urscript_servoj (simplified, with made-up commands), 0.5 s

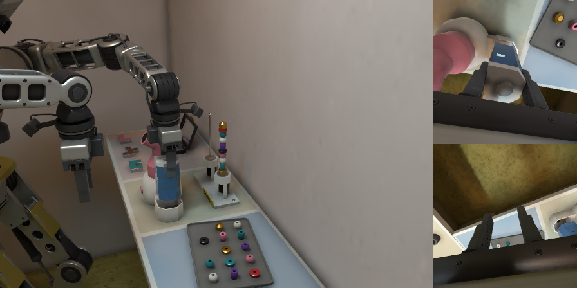R joints -41 126 45 114 -66 78 -148, 391 -262 1003, 0 0 -100, -25 97 0, 40. L joints 99 -6 -104 53 -74 84 80, 517 -55 944, 0 0 -100, 40 -92 0, 49. Torso joints 379. Camera 704 -945 1438, -7 90 -43, 100 8 0
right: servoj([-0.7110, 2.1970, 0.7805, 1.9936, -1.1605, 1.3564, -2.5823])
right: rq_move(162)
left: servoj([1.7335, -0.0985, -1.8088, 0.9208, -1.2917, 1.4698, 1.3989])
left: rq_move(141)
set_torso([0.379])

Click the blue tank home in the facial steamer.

left: servoj([1.6826, -0.0992, -1.8346, 0.9299, -1.3193, 1.4198, 1.4073])
left: rq_move(164)
